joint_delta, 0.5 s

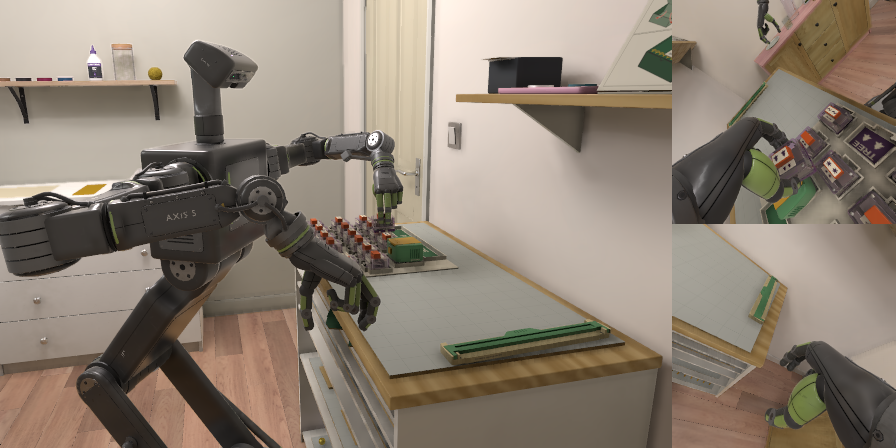R joints 95 89 -86 119 87 -61 11, 421 -357 1001, 0 0 -100, 94 35 0, 67, tips 14 6 125, 24 88 126, 7 88 125, -10 41 66, -21 39 59. L joints 97 91 -89 117 120 -68 -49, 355 318 1001, 6 -2 -100, -33 94 -4, 47, tips 15 -16 124, 24 -78 126, 7 -77 126, -10 -43 56, -22 -42 51. Torso joints 395. Base. Camera 637 -1065 1339, -28 93 -24, 96 29 -1

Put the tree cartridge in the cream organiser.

R500500500500500500500501t500500500i500500500m500500500r500500499l500500500 L486545516607591433343485t501481497i499510499m499510498r500500500l501501500 B500500500
